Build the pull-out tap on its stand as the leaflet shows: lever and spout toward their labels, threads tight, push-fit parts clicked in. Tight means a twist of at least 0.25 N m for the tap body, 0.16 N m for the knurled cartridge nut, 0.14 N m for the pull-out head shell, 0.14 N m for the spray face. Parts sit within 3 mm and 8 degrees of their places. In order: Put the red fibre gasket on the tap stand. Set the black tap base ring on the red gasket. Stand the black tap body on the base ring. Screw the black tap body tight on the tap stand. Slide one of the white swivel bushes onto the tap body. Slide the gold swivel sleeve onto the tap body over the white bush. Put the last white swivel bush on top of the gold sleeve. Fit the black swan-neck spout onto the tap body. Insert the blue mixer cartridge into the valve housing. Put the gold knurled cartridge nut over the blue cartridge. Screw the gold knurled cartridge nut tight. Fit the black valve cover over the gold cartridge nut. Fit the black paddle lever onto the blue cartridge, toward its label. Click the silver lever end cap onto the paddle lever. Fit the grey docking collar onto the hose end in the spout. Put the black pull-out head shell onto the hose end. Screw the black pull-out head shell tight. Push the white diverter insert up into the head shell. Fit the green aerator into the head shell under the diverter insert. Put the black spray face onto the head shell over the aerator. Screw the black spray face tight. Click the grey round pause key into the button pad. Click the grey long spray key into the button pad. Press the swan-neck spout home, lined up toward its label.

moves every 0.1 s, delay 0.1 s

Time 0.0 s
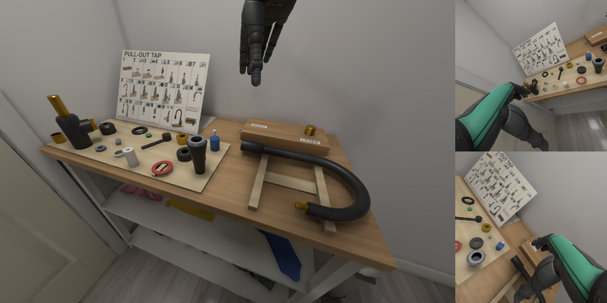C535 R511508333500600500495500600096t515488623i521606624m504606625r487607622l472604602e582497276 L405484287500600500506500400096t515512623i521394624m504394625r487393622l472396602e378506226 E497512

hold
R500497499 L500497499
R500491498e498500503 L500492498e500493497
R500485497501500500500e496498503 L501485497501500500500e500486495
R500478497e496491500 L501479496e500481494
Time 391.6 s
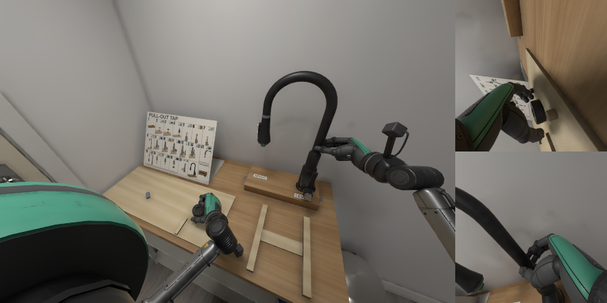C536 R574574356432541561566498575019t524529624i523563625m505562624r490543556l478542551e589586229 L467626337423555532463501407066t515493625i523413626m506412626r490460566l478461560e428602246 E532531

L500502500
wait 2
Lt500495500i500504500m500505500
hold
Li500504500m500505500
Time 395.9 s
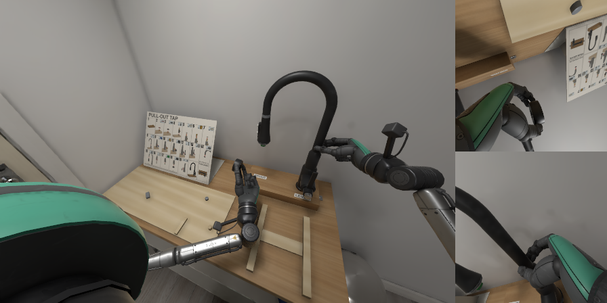C536 R575574356432541561566499575019t526529624i524563625m509562624r490543556l478542551e589586229 L507591357489429569477434428045t516485625i524424625m506425625r490457556l478458551e431600282 E532531

L521494516511511540500
L518495519515513538500
L514495522519515534500
L510494524523517529500
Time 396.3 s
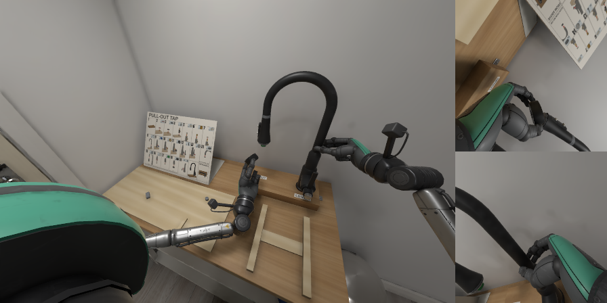C536 R575574356432541561566498575019t525529624i523563625m505562624r490543556l478542551e589586229 L519589363542428555504441420045t516485625i524424625m506425625r490457556l478458551e425593292 E532531

L506495524525518524500
L503496523525516518500
L504496520523514513500
L507496517521512510500
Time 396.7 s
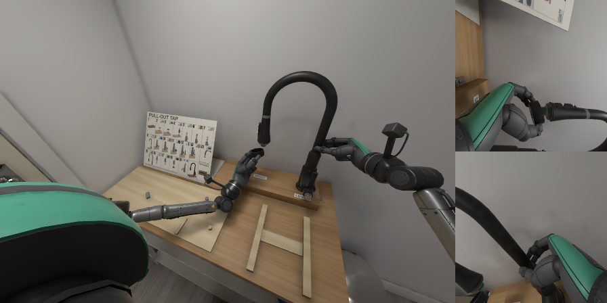C536 R575574356432541561566498575019t525529624i523563625m505562624r490543556l478542551e589586229 L524587372577437513497477403045t516485625i524424625m506425625r490457556l478458551e422580305 E532531

L510496512517509507500
L514497507511506504500
L513498503506503502500
hold
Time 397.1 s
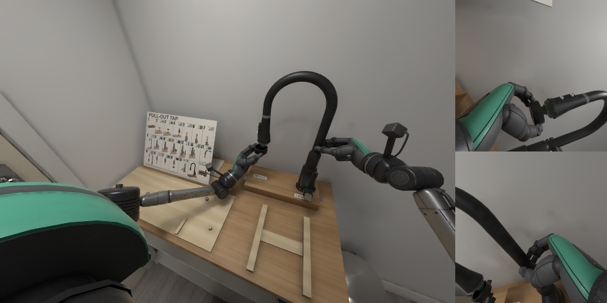C536 R575574356432541561566498575019t525529624i523563625m505562624r490543556l478542551e589586229 L528585375582443491488497401045t516485625i524424625m506425625r490457556l478458551e427578310 E532531

hold
hold
L499498501500500499500
L499497502500500498500
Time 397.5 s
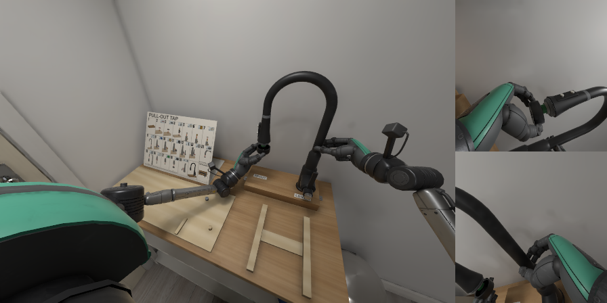C536 R575574356432541561566498575019t525529624i523563625m505562624r490543556l478542551e589586229 L529585375582444489487499401045t516485625i524424625m506425625r490457556l478458551e428579311 E532531

L500497502500500498500
L500498501
L500497501
L499496501
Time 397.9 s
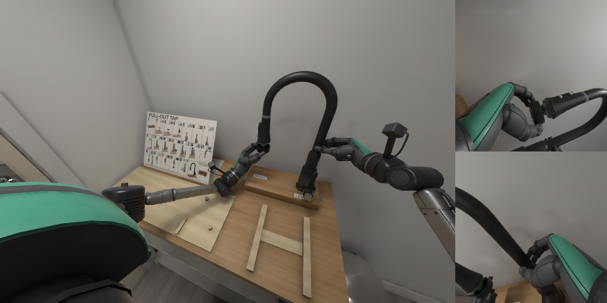C536 R575574356432541561566498575019t525529624i523563625m505562624r490543556l478542551e589586229 L529584376581443489487500401045t516485625i524424625m506425625r490457556l478458551e429579311 E532531

L500496500
L500495500
L500493500
L499491501
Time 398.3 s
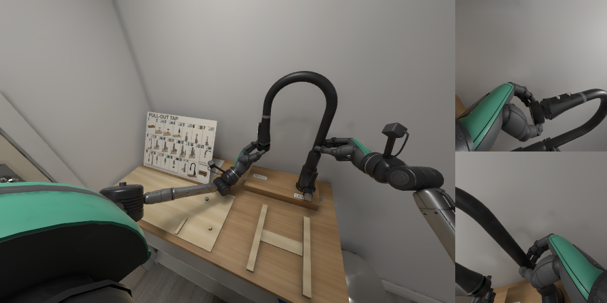C536 R575574356432541561566498575019t525529624i523563625m505562624r490543556l478542551e589586229 L529582376581443489487500401045t516485625i524424625m506425625r490457556l478458551e428578311 E532531

L500492501
L500493501
L500495500
hold
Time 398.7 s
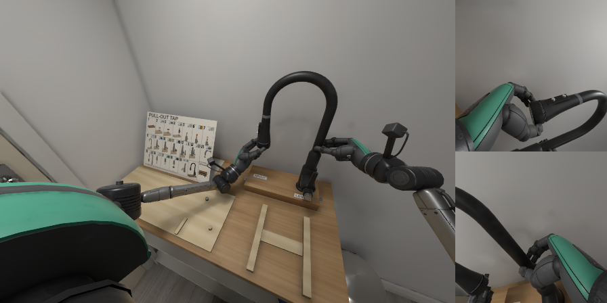C536 R575574356432541561566498575019t525529624i523563625m505562624r490543556l478542551e589586229 L529579376581443489487499401045t516485625i524425625m506425625r490457556l478458551e426577311 E532531

L500497501
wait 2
L500497499501491499500
Rt505542478m500479487 L500497497501481499500
L501497495501473499500e505524481
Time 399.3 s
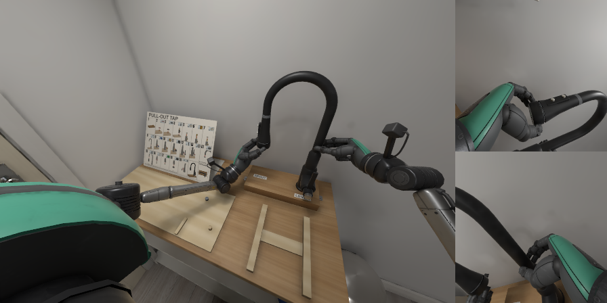C536 R574574356432541561566498575019t525529624i523563625m505562624r490543556l478542551e589586229 L529579376582442496495500400045t515485625i524425625m506426625r490457556l478458551e426580308 E532531

L502496495501469499500
L502496495501467499500
L503496495501466500500
L503496496501465500500
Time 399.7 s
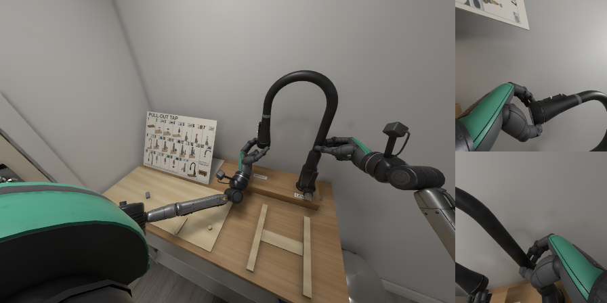C536 R574574356432540561566498575019t524529624i523563625m505562623r490543556l478542551e589586229 L529579375576442531538500408045t515485625i523425625m506426625r490457556l478458551e434592298 E532531

L504496496501465500500
L504496497501465499500
L505496498501466499500
L505495499501470500500i499508499m500509498
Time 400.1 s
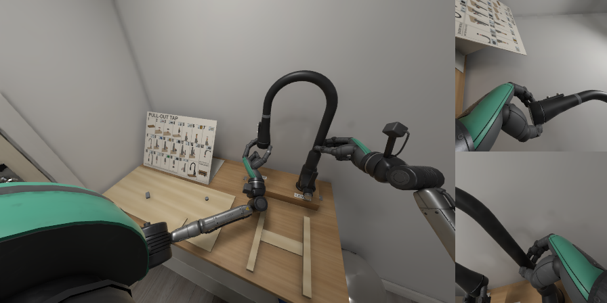C536 R574574356432540561566498575019t524529624i523563625m505562624r490543556l478542551e589586229 L529579375551443564578500437045t515486625i523426625m506427624r490457556l478458551e455599292 E532531

L504495499501476500500
L503496500501486500500
hold
hold
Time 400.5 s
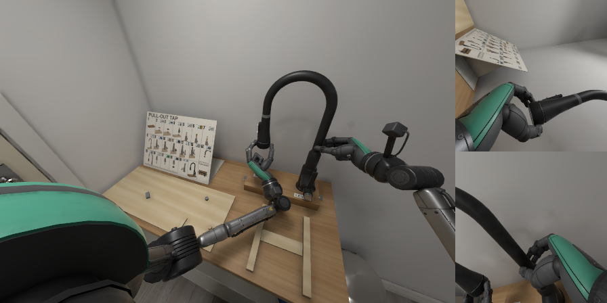C536 R574574356432540561566498575019t524529624i523563625m505562623r490543556l478542551e589586229 L529579374531443576592500462045t515486625i523425625m506426625r490457556l478458551e466598290 E532531

Lt502482497i500506499m501506498
Lt501494500i500502500m500502500
Lt500501500i500499500m500499500
Lt500501500i500498500m500499500
Lt501501500i500498500m500498500
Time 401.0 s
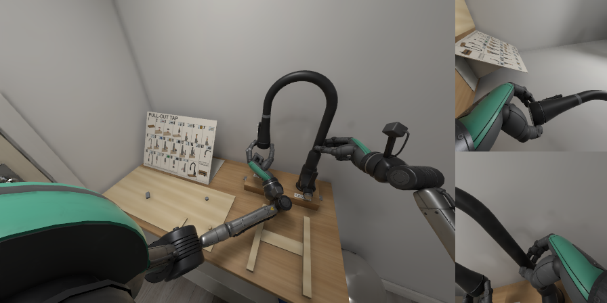C536 R574574356432540561566498575019t524529624i523563625m505562623r490543556l478542551e589586229 L529579374531443576592499462047t514488625i523425625m506426625r490457556l478458551e466598290 E532531

Lt501501500i500497500m500498500
Lt501504500i500494500m500493500r500501501l500501501
Lt500507500i500490500m500489500r500502504l500501504
Lt500505500l500501503
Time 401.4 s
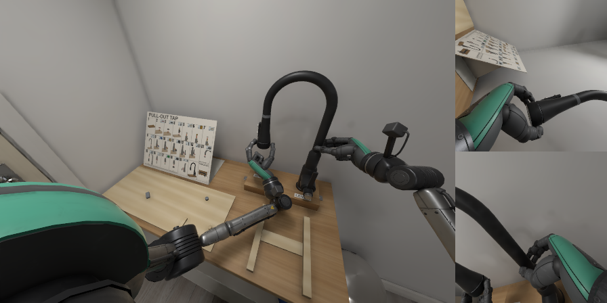C536 R574574356432540561566498575019t524529624i523563625m505562623r490543556l478542551e589586229 L529578375531443576592500461057t515491625i523419625m506420625r490458557l478459552e467598291 E532531

Lt500502500r500501507l501501505
Li501499500l501501504
Lm501500501r500500504l501501504
L500502501r500500502l500500502
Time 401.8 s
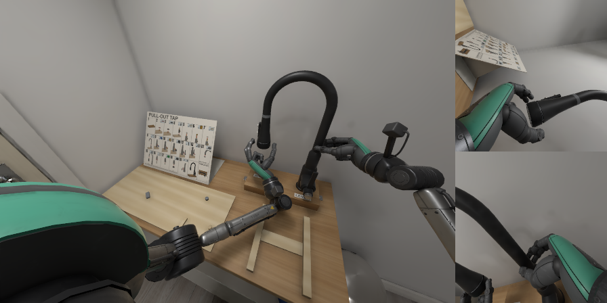C536 R574574356432540561566498575019t524529624i523563625m505562623r490543556l478542551e589586229 L529578374532443575592500461066t515494625i523413625m506413625r490460564l479460557e467598291 E532531

L500508501l500500501
L500513500500501500500t500499500
Rt504542478 L499514500500507500500
L499511500500515500500
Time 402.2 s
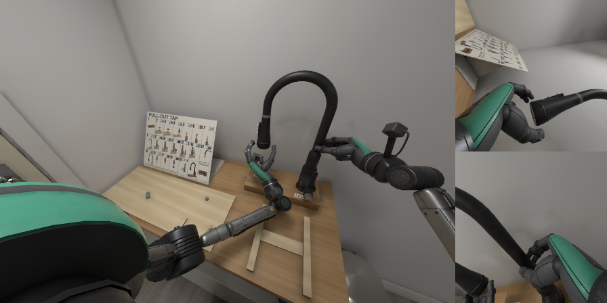C536 R574574356432540561566498575019t524529624i523563625m505562623r490543556l478542551e589586229 L529581375532442575592500461066t515494625i524413625m507413626r490460566l478461559e467598291 E532531

L498508501499523500500
L498506501499528500500
L499504500499529500500
L500503500499527500500
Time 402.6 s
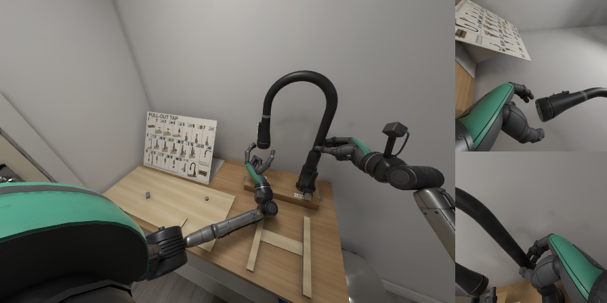C536 R574574356432540561566498575019t524529624i523563625m504562623r490543556l478542551e589586229 L530585374552442563577500436066t515494625i524413625m507413626r490460566l478461559e454599292 E532531

L501502500499524501500
L501502501499521501500
L502502501499517500500
L501501501500513500500
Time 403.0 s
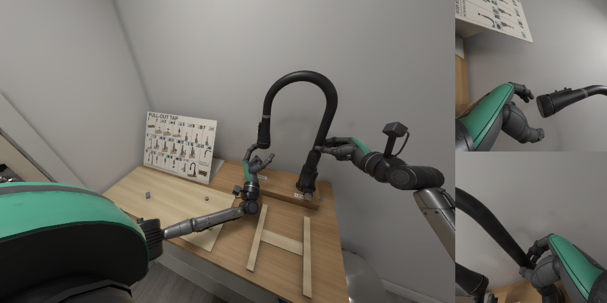C536 R575574356432540561566498575019t524529624i523563625m504562624r490543556l478542551e589586229 L531586373571443541550499413066t515494625i524413625m507413626r490460566l478461559e439595296 E532531

L501501500500508500500
hold
hold
hold
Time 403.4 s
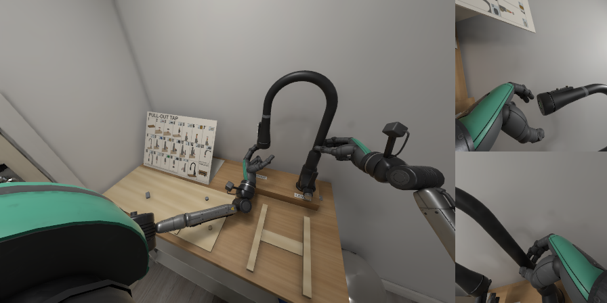C536 R574574356432540561566498575019t524529624i523563625m504562623r490543556l478542551e589586229 L531586373576443532538498408066t515494625i524413625m507413626r490460566l478461559e436593298 E532531

R499503501 L498495501501500501500
R499505501 L496492500502500501500
R499507501 L491493495
R499509501 L489497490
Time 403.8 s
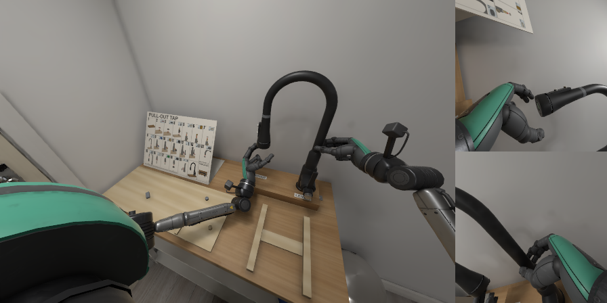C536 R575574356432540561566498575019t524529624i523563625m504562623r490543556l478542551e589586229 L530584373576443531538501408066t515494625i524413625m507413626r490460566l478461559e433592298 E532531

R499510501 L490499486
R499512502 L494499484
L498500483
L502500484
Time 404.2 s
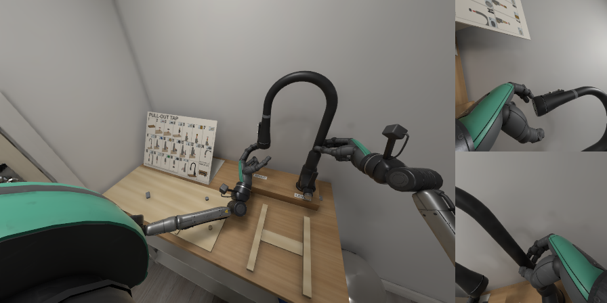C536 R575574357432539562566497575019t525529624i523563625m505562623r490543556l478542551e589586229 L527583368576443531538500408066t515494625i524411625m507413626r490460566l478461559e429592297 E532531

R499511502 L507501486e501502498
L511500487i499503501
Rt502541479i497477490 L515500490i498505501
L519500494i498507501
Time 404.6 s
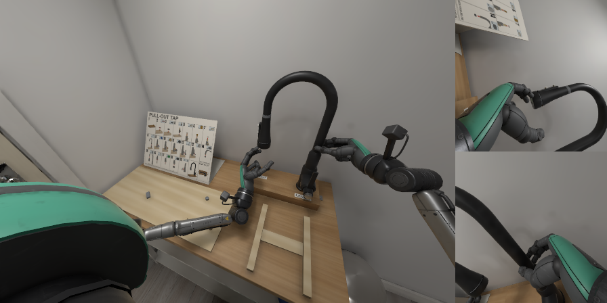C536 R575574357432540562566497575019t526529624i523563625m505562623r490543556l478542551e589586229 L528583361576443532539500408068t515494625i525409625m507413626r490460566l478461559e429593295 E532531

L520500500i498504500
L519500503
L516500507i500498500
L514500511i501497500
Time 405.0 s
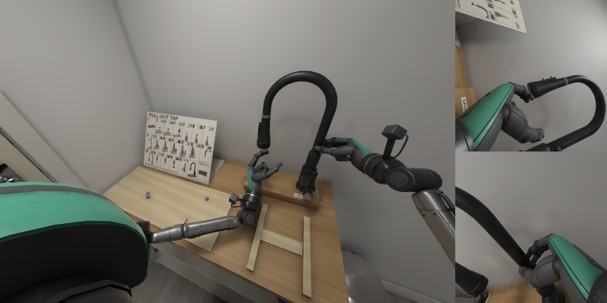C536 R575574357432539562566497575019t526529624i524563625m505562623r490543556l478542551e589586229 L536583360576443531538501408064t515494625i523415626m507413626r490460566l478461559e436595295 E532531

L511500515
L508500517
L503499519i501494499
L498499520i502493499
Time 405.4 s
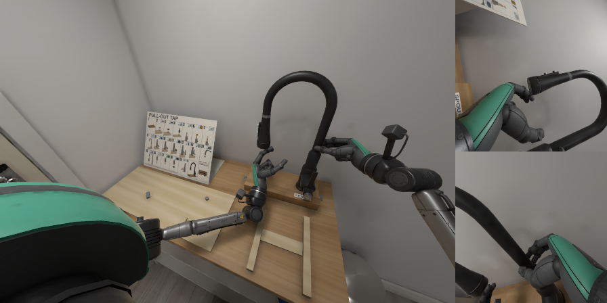C536 R575574357432539562566497575019t526529624i524563625m505562623r490543556l478542551e589586229 L541583365576443531538500407063t515494625i523417626m507413626r490460566l478461559e441595297 E532531

L493499519i502492499
Rt501541479m500479489 L489499518i503491500
L485499514i503493500
Rm499481490 L482499510
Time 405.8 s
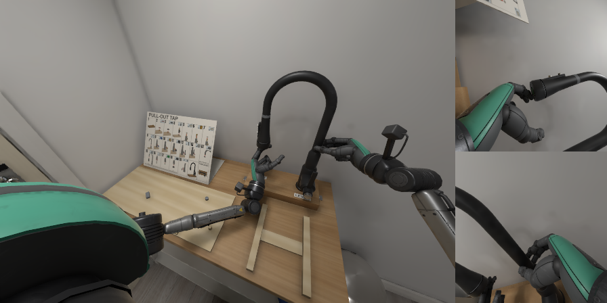C536 R575575356432540562566497575019t527529624i524563625m506562623r490543556l478542551e588586229 L539583370576443531537500407066t515493625i523413625m507413626r490460566l478461559e441594299 E532531

Ri495477490m497483492 L482499505
L482499500
L484501495i501502500
Rt498541480i501481493m498481491 L486501492i501503500
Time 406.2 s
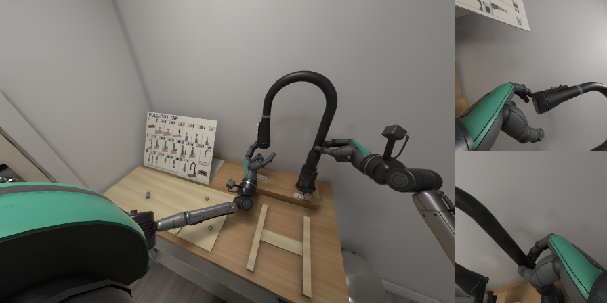C536 R575575356432540562567498575018t527529623i518562624m507562623r490543556l478542551e589586229 L531583372576443531538500407068t515493625i525407625m507413626r490460566l478461559e433592299 E532531

L490502489i500504500
L493501487i500504500
L497501485i499504500
Rt497541480i500480492m498481490 L501501485i499504500
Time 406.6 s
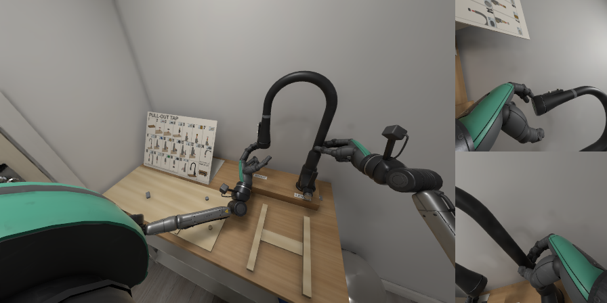C536 R575575356432540562567497574018t527529624i520563624m507562623r490543556l478542551e589586229 L527583368576443531538501408067t515494625i525410625m507413626r490460566l478461559e429592297 E532531

L507501486i499504500
Rm499479489 L511501487
Ri501481492m501478488 L515500490i498505501
Rt497542479m500479489 L518500494
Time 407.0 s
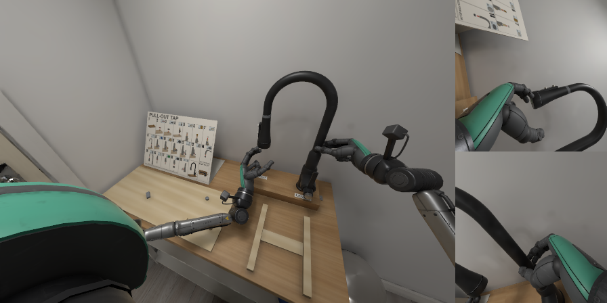C536 R575575356433540562567497574019t526529624i520562624m505562623r490543556l478542551e589586229 L529583361576443532539500408066t515494625i525411625m507413626r490460566l478461559e429593294 E532531

Ri499480491m497482491 L518500499
L517501503i500499500
Ri499480492m499480490 L516501507i500498500
Rt494542479i499481492m496483491 L514500511
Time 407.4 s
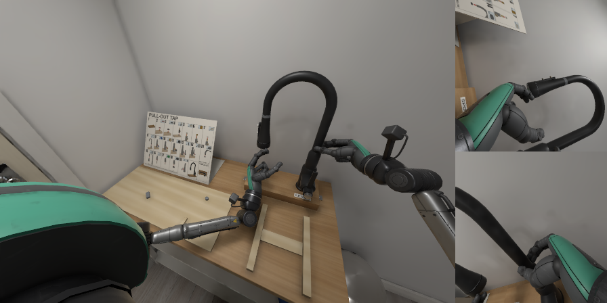C536 R575575356432540562567498574018t528529624i521562624m509562623r490543556l478542551e589587229 L535583360576443531538501408064t515494625i523415626m507413626r490460566l478461559e435595294 E532531

L510500515i500497500
L507500518i501496500
Rm498481490 L503500520
L498499520i502493499
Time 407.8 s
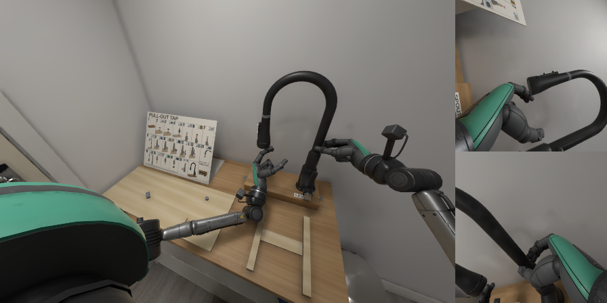C536 R575575356432540562567498574018t527529624i522562624m507562623r490543556l478542551e588586229 L541583365576443531538501407063t515493625i522418626m507413626r490460566l478461559e441595297 E532531

Rt494542479m497482491 L493499519i502492499
Rt492542479m495484492 L488499517i503491499
L484499514
Rm497482491 L482499510
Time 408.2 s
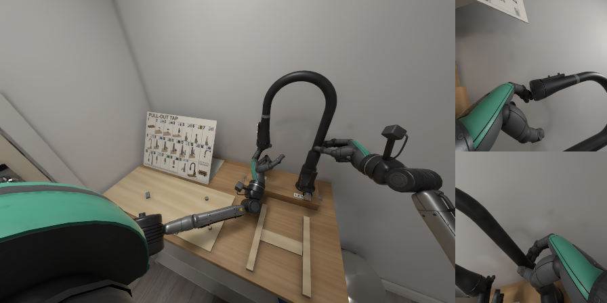C536 R575575356432540562567499574018t528529624i522562624m508562623r490543556l478542551e588586229 L539583370576443531537500407066t515493625i522412625m507413626r490460566l478461559e441594299 E532531

L481499505
L483500501i502501500
L489501500i501503501
Li500504501
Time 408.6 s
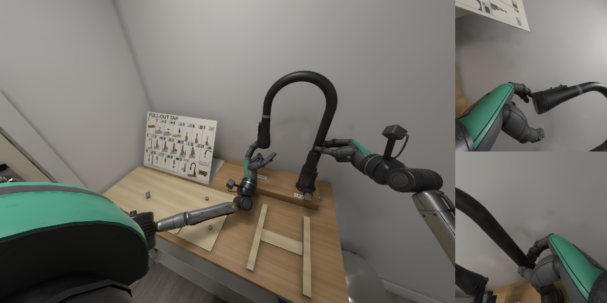C536 R575575356432540562567498574018t527529624i522562624m508562623r490543556l478542551e589586229 L531582373576443531538501407068t515493625i525408625m507413626r490460566l478461559e434592299 E532531

Li500504501
Li500504500
Li499505500
Li499505500
Rt493542479i499481493 L497501499i499505500
L492501494i499506500
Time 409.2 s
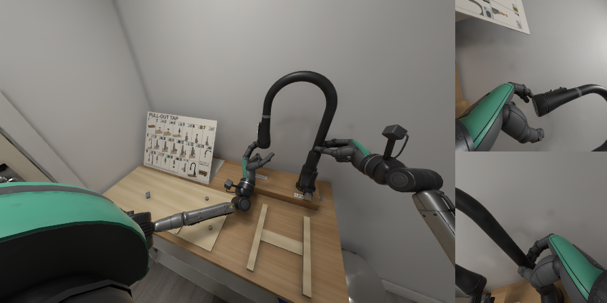C536 R575575356432540562567498574018t527529624i522562624m508562623r490543556l478542551e589586229 L531582372576443531538501408067t515494625i525410625m507413626r490460566l478461559e434592299 E532531

L489501490e487496498
L491501487i499507500
L495501485
L500501484
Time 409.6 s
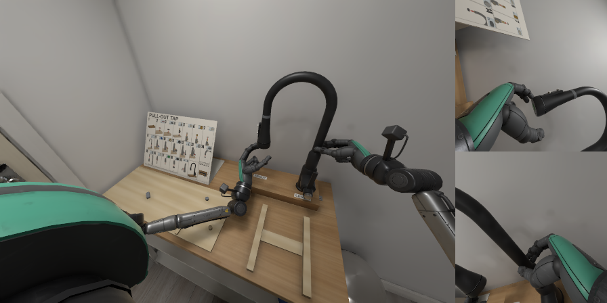C536 R575575356432540562567499574018t527529624i523562624m508562623r490543556l478542551e589587229 L527583368576443531538500408066t515494625i524412625m507413626r490460566l478461559e430591298 E532531

L504501484i500506501
L509500485
L513500488
L516499492
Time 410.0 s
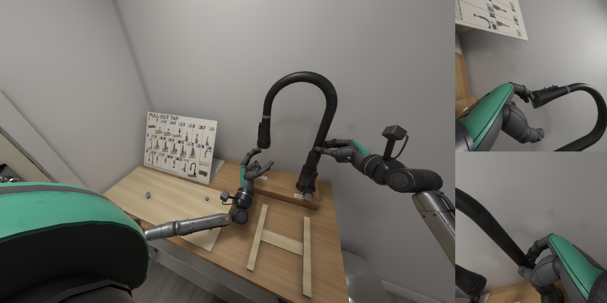C536 R575575356432540562567499574018t527529624i523562624m508562623r490543556l478542551e589587229 L529583361576443532539500408064t515494625i524417626m507413626r490460566l478461559e429593295 E532531

Rt492542479 L517500497i500500499
L517501501i500496500
L516501505i500495500
L515501509
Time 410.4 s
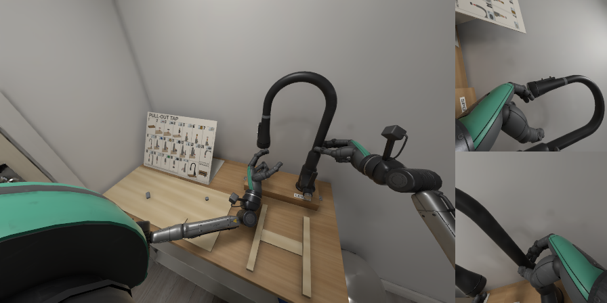C536 R575575356432540562567499574018t527529624i523562624m508562623r490543556l478542551e588587229 L536583360576443531538501408064t515493625i524415626m507413626r490460566l478461559e434595295 E532531

L512501513
L509500517i500497500
L505500519i500495500
L500499520i501493499
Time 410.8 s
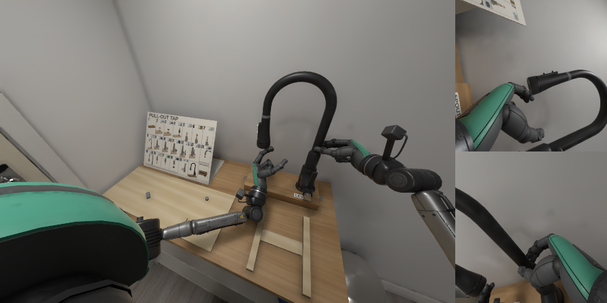C536 R575575356432540562567499574018t527529624i523562624m508562623r490543556l478542551e588587229 L541583365576443531538501407063t515493625i522417626m507413626r490460566l478461559e441595297 E532531

L495499520i502492499
L490499519i502492499
L486499516i503492499
L483499512
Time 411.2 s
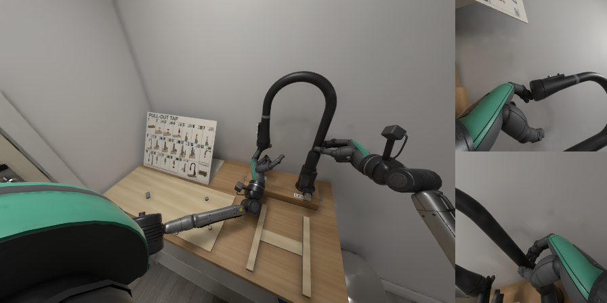C536 R575575356432540562567499574018t527529624i523562624m508562623r490543556l478542551e588587229 L539583371576443531538500407066t515493625i522412625m507413626r490460566l478461559e441594299 E532531

Rt491542478i498482492 L483499507i503497500
L482499503
L483501498i502502501
L484501494i501504501
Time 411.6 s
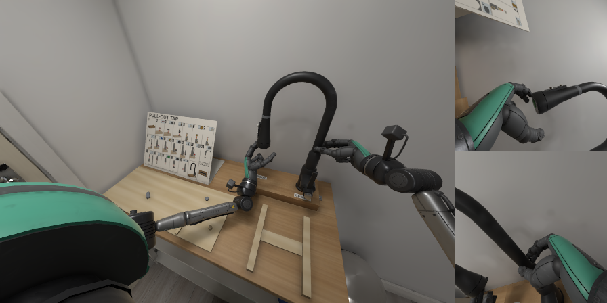C536 R575575356432540562567499574018t527529624i523562624m508562623r490543556l478542551e588587229 L531582372576443531538501407068t515493625i525407625m507413626r490460566l478461559e434592299 E532531

L487501490i500504501
L491501488i500505500
L495502486i500505500
L500501485i499505500
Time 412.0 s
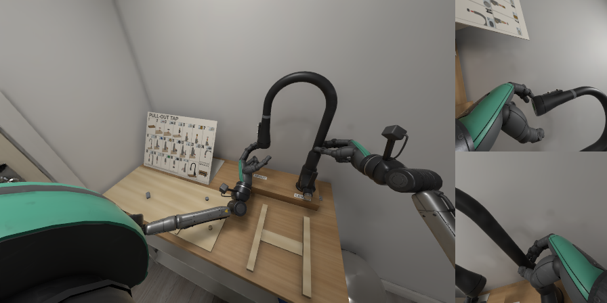C536 R575575356432540562567499574018t527529624i523562624m508562623r490543556l478542551e589587229 L527582368576443531538501408067t515494625i525410625m507413626r490460566l478461559e430591297 E532531

L504501485i499504500
L508500486
L513500488i499505500
L517500492i498505500
